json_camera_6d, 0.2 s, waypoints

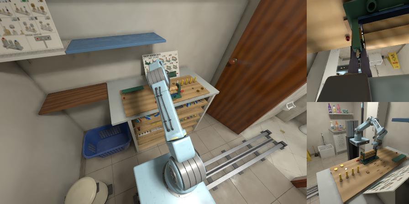R 51 -117 895, 10 85 52, 93 -26 25, 6. Base. Camera 1543, 0 -70 -72
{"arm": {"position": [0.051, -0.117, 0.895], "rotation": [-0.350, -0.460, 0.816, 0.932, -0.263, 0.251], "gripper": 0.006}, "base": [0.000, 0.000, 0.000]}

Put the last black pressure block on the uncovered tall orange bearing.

{"arm": {"position": [0.051, -0.116, 0.896], "rotation": [-0.349, -0.461, 0.816, 0.932, -0.262, 0.251], "gripper": 0.021}, "base": [0.000, 0.000, 0.000]}
